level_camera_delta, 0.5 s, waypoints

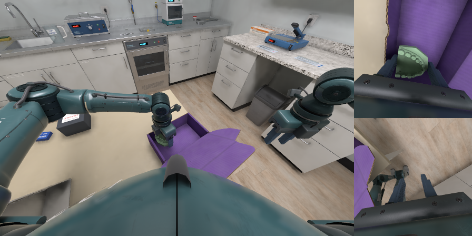R 332 352 212, 0 100 -1, 100 0 0, 40. L -52 474 294, 1 100 1, 58 0 -82, 72. Base. Head 0 49. Camera 1344, 0 75 66, 100 0 0

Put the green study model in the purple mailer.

R500500500 L500554501500500500512 B500500500 E501500
